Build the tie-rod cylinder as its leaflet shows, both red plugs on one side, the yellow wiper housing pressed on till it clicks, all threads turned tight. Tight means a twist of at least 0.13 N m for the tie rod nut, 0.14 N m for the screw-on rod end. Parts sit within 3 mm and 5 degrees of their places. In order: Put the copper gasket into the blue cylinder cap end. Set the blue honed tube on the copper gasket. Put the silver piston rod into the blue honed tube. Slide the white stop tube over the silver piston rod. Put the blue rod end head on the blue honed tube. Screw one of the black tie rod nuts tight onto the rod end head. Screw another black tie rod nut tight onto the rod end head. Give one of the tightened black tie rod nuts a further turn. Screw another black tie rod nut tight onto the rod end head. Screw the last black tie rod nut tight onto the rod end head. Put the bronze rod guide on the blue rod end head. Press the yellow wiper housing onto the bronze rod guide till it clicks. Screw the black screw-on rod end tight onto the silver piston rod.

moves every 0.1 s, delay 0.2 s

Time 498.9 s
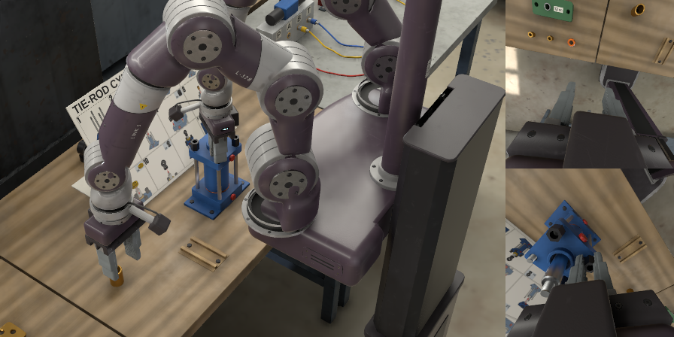C543 R482793576500600500538500408016e507671571 L446762469500600500558500582046e484646476

hold
R500499500500500500510
R500499500500500500509
R501500500500495500500
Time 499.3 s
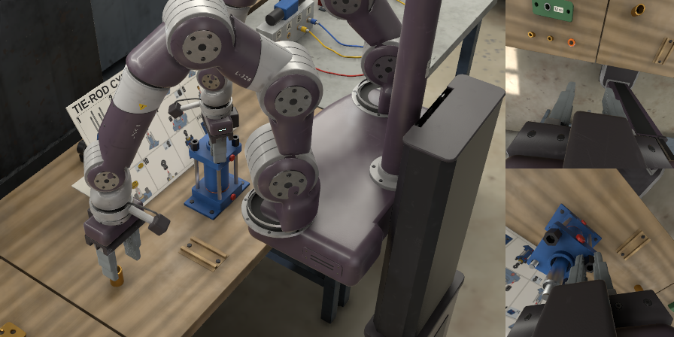C543 R482793576500600500527500404019e507671571 L446762469500600500558500582046e484646476

R501500500500475500500
R502499500499454500500
R502499500499444500500
R501499500500442500500
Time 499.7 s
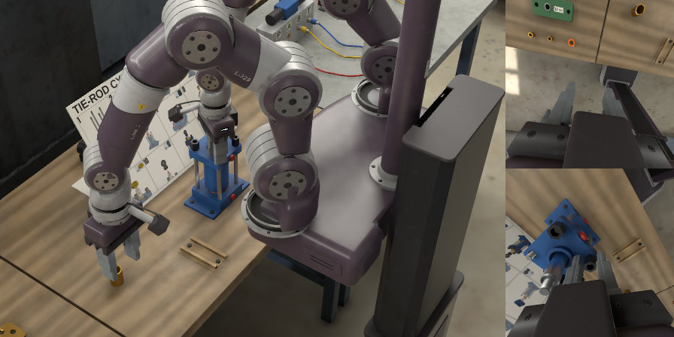C543 R482794576500600500542500409025e507672571 L446762469500600500558500582046e484646476

R501499500500442500500
R501499500499442500500
R502499500499442500500
R502499500500442500500
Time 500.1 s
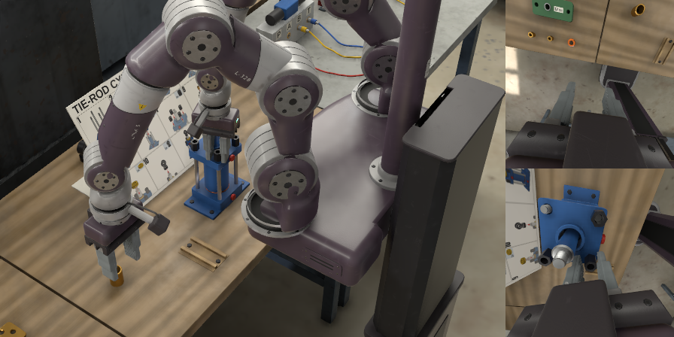C543 R482793576500600500596500472025e507672571 L446762469500600500558500582046e484646476

R502500500500442501500
R501500500499442500500
R501499501499442500500
R501499501500442500500
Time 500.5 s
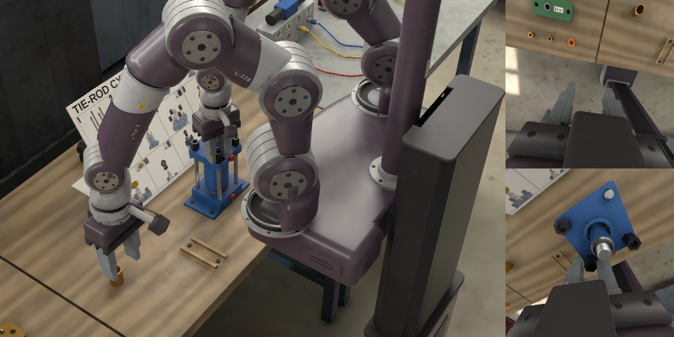C543 R482794576500600500577500564025e507672571 L446762469500600500558500582046e483646476

R502499500500441500500
R500499500500442501500
R501499500499442500500
R501499500499442500500
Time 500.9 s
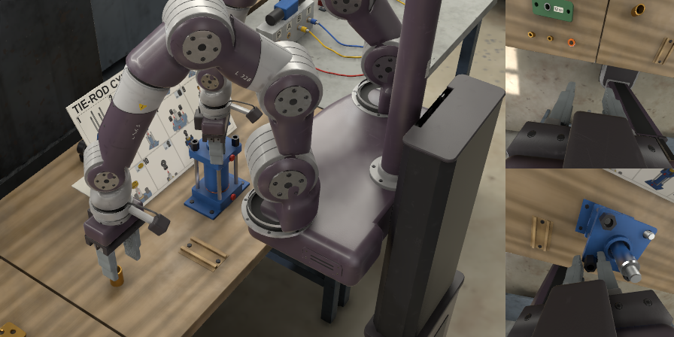C543 R482793576500600500500500600025e507672571 L446762469500600500558500582046e484646476

R501499501500442500500
R502500501500441501500
R501499500500442501500
R501499500500442500500
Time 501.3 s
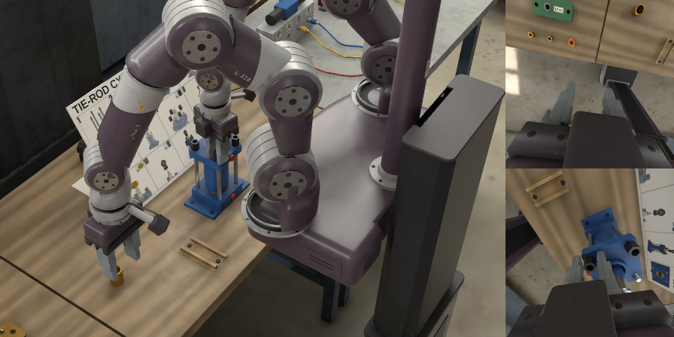C543 R482793576500600500424500564025e507672571 L446762469500600500558500582046e484646476

R502499500500442500500
R502500500499442500500
R501499500499442501500
R501499500500446501475
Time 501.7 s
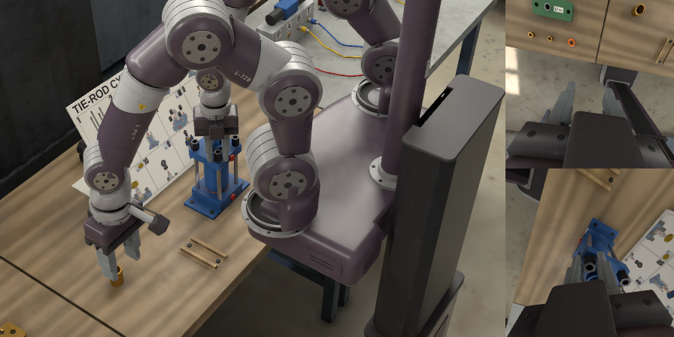C543 R482793576500600500402500483025e507672571 L446762469500600500558500582046e484646476

R502499500500466500500
hold
hold
R500499500500504501500
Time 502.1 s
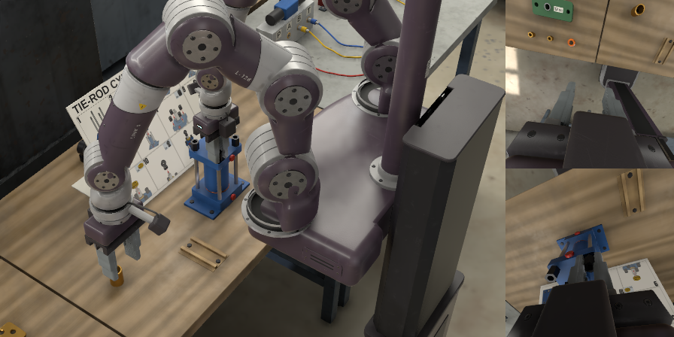C543 R482793576500600500431500428016e507672571 L446762469500600500558500582046e484646476

R501500500500524501500
R501500500500546500500
R501500500501556500500
R501500500501558500500
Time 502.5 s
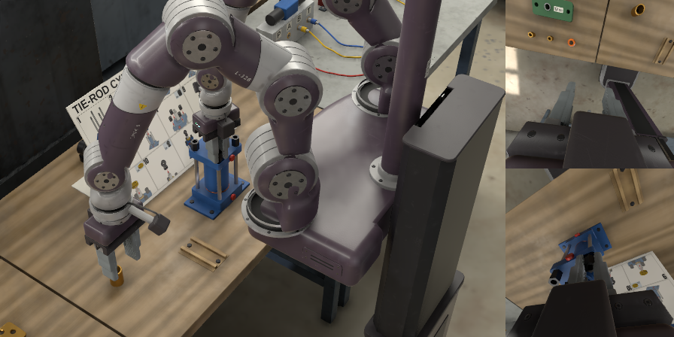C543 R482793576500600500415500447016e507672571 L446762469500600500558500582046e484646476

R501500500501558500500
R501500500501558499500
R501500500501558499500
R501500500501558499500
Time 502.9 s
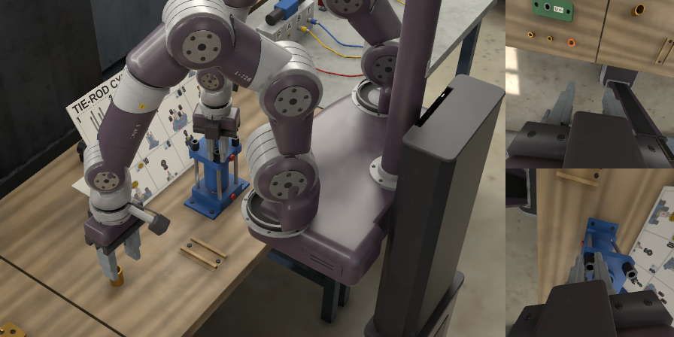C543 R482793576499600500405499530016e507672571 L446762469500600500558500582046e483646476

R501500500500558499500
R501500500500558499500
R501500500500558499500
R501500500500558499500
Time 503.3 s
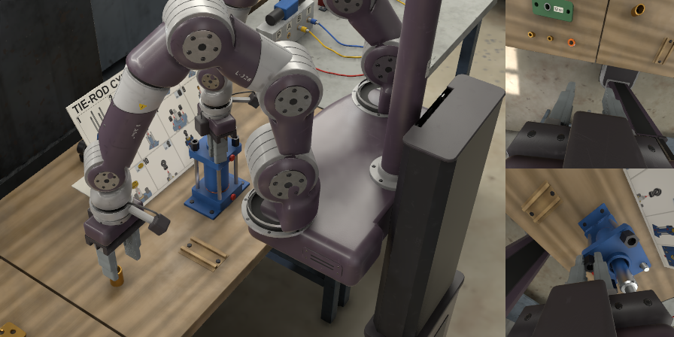C543 R482794576499600500462500593016e507672571 L446762469500600500558500582046e484646476

R501500500500558499500
R501500500500559499500
R501500500500559499500
R501500500500558499500
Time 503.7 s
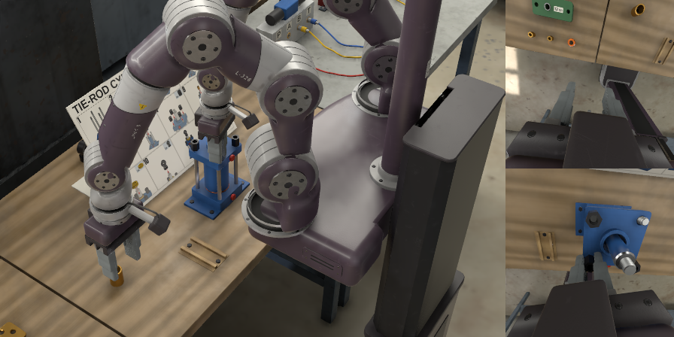C543 R482794576499600500546500589016e507672571 L446762469500600500558500582046e484646476

R501500500500558499500
R501500500500558499500
R501500500500558499500
R501500500500559499500
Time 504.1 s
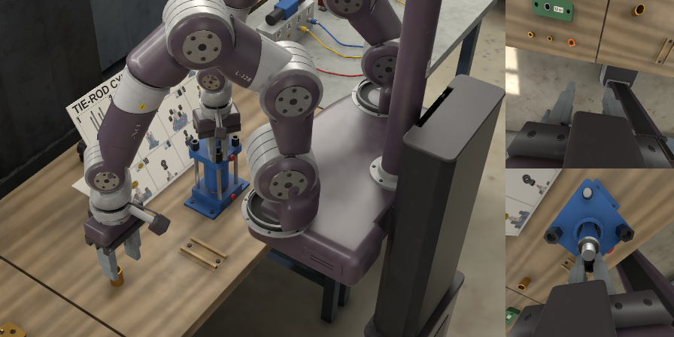C543 R482794576499600500595501531016e507672571 L446762469500600500558500582046e484646476

R501500500500558500500
R501500500500558500500
R501500500500558500500
R501500500500554500500
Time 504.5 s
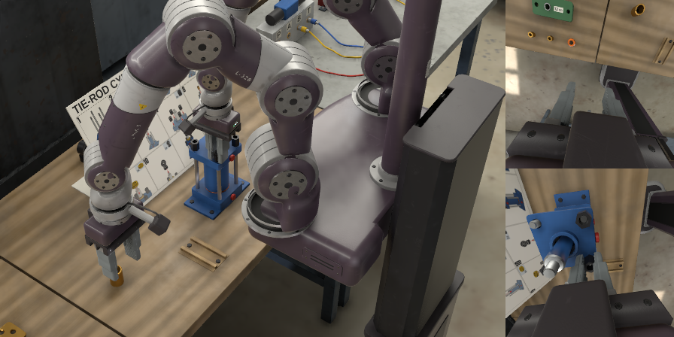C543 R482794576500600500579501439016e507672571 L446762469500600500558500582046e484646476

R500499500500534500500
R500499500500512500500
hold
hold
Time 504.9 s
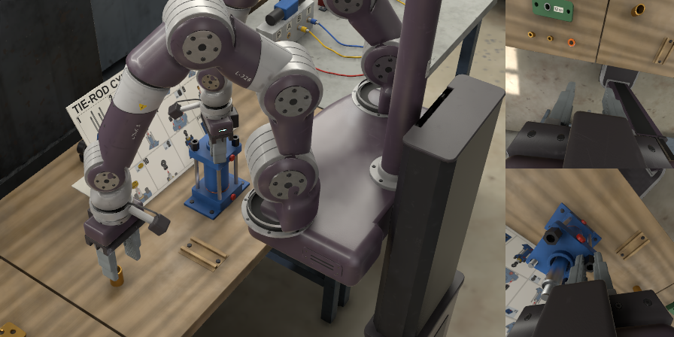C543 R482794576500600500529500404016e507672571 L446762469500600500558500582046e484647476

R500499500500500500510
R500499500500500500509
hold
R502500500
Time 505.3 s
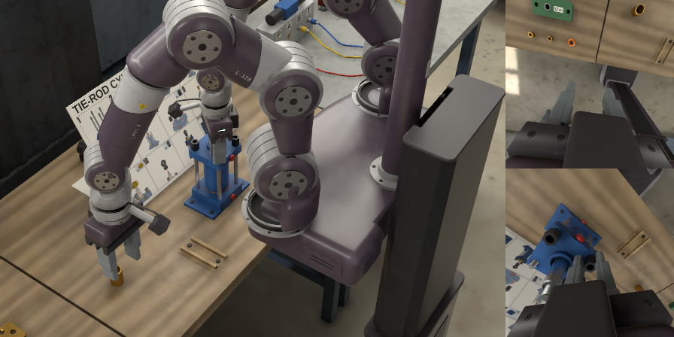C543 R482794576499600500527500404026e507672571 L446762469500600500558500582046e484646476

R502500500500495500500
R502499500500475500500
R502499500499454500500
R502499500499444500500
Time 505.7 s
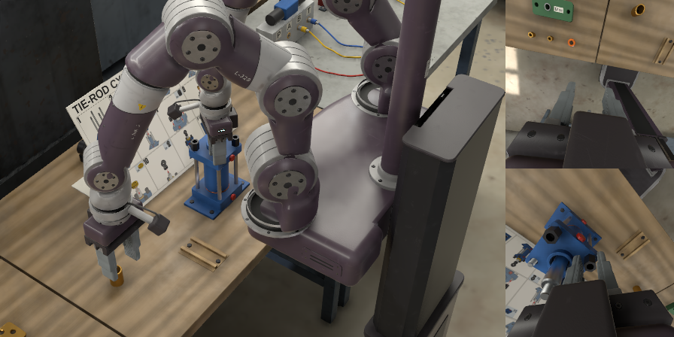C543 R482794576500600500534500406025e507672571 L446762469500600500558500582046e484646476

R501500500500442500500
R501500500500442500500
R502499500499442500500
R502499501499442500500
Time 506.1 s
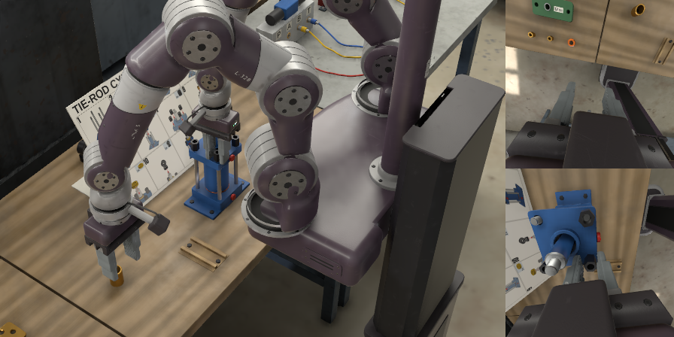C543 R482794576500600500592500462025e507672571 L446762469500600500558500582046e484646476

R502499501499442501500
R501499500500442501500
R501499500500442500500
R501499500500442500500
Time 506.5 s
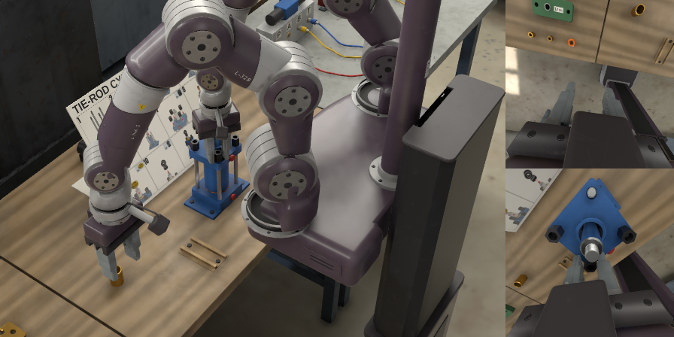C543 R482794576499600500589501546025e507672571 L446762469500600500558500582046e484646476

R501500500500442500500
R502500500500442500500
R501499500499442500500
R501499500499442500500
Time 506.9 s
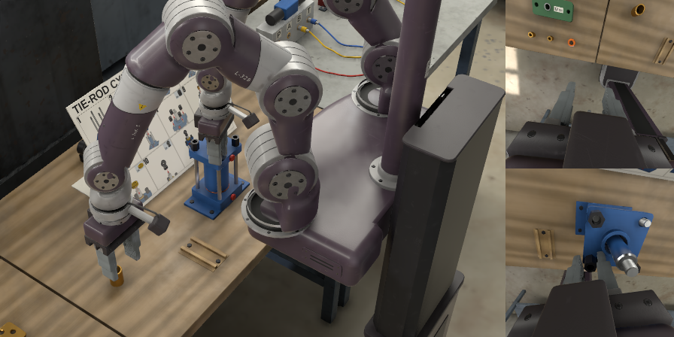C543 R482794576500600500522500598025e507672571 L446762469500600500558500582046e484646476

R501499501500441500500
R502499501500442501500
R501499500500442501500
R500499500500442500500
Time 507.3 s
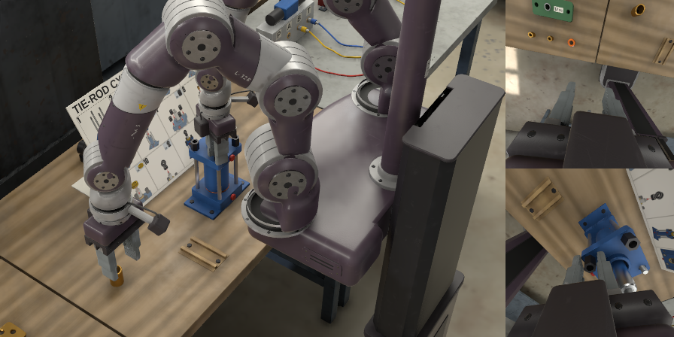C543 R482794576500600500439500579025e507672571 L446762469500600500558500582046e484646476

R501500500500442500500
R501499500499442500500
R502499500499442500500
R502499501500441501500
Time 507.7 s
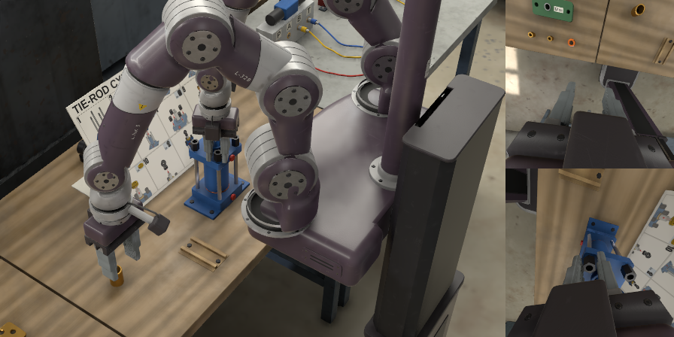C543 R482794576500600500400500505025e507672571 L446762469500600500558500582046e484646476

R502499501500446501475
R501499500500467500500
R501499500500488500500
hold
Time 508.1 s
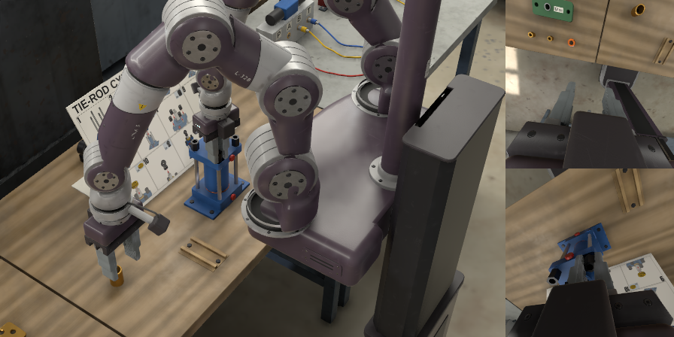C543 R482794576500600500423500436017e508672571 L446762469500600500558500582046e484646476

R501499500500504500500
R501499500500523500500
R501499500500543500500
R501499500500553500500
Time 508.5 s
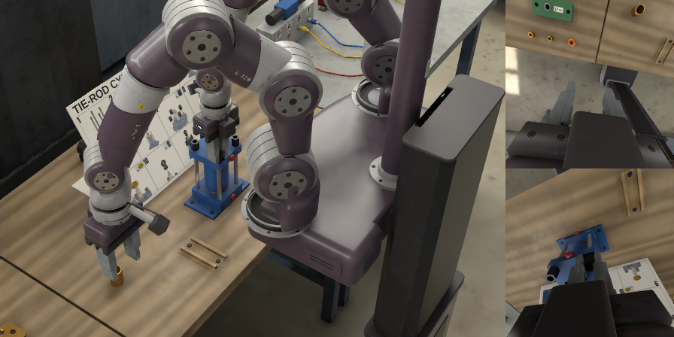C543 R482794576500600500429500429016e508672571 L446762469500600500558500582046e484646476

R501499500501554500500
R501499500501554500500
R501499500501554500500
R501499500500554500500
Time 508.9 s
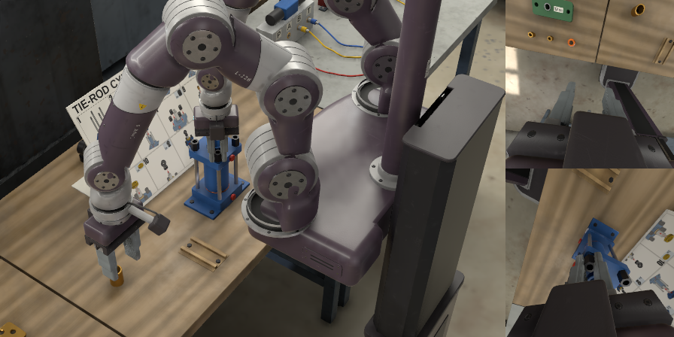C543 R482794576500600500400500504016e508672571 L446762469500600500558500582046e484646476

R501499500500554499500
R501499500500555499500
R501499500500555499500
R501499500500554499500
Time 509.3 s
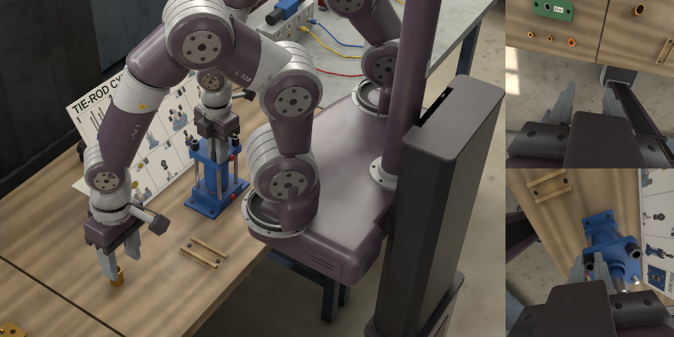C543 R482794576499600500427500568016e508672571 L446762469500600500558500582046e484646476

R501499500500554499500
R500499500500555499500
R500499500500555500500
R500499500500554500500
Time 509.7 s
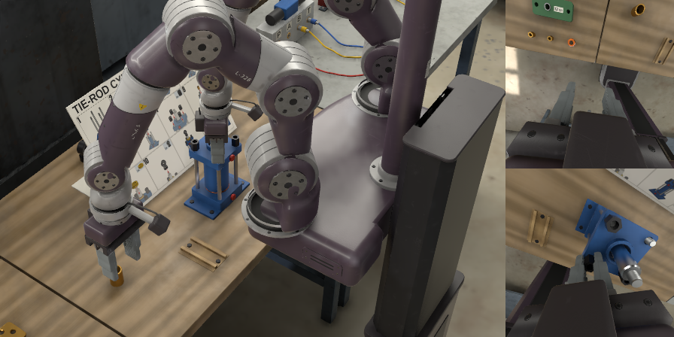C543 R482794576500600500510500600016e508672571 L446762469500600500558500582046e484646476

R500499500500554500500
R500499500500554500500
R501499500500555500500
R501499500501555500500
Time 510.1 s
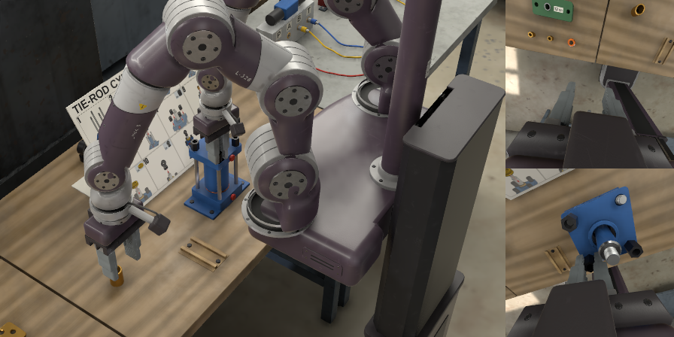C543 R482794576500600500579500561016e508672571 L446762469500600500558500582046e484646476

R501499500501553499500
R501499500500545499500
R501499500500535500500
R501500500500531500500
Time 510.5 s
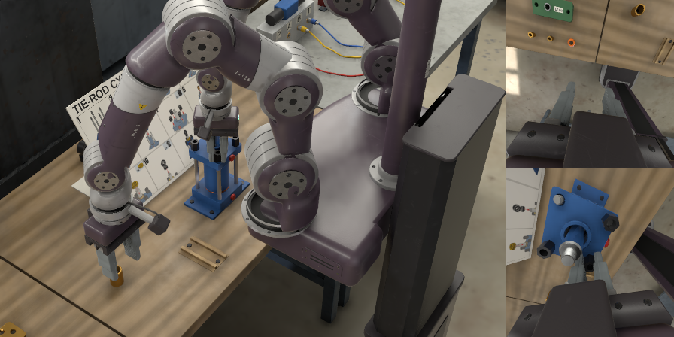C543 R482794576500600500599500486016e507672571 L446762469500600500558500582046e484646476

R501500500500531499500
R501500500500531499500
R501500500500530499500
R501500500500520500500
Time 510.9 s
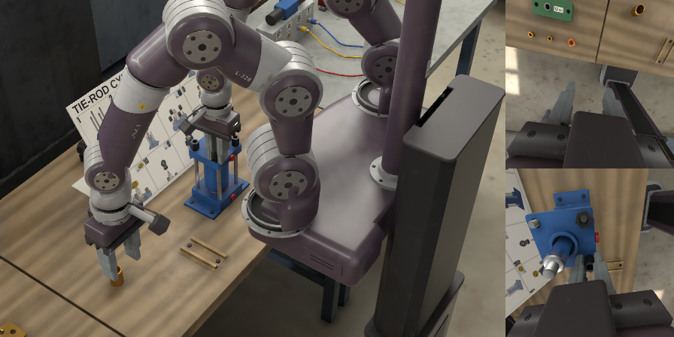C543 R482794576499600500582500443016e507672571 L446762469500600500558500582046e483646476

hold
hold
R501500500500502499510
R501500500500502499509
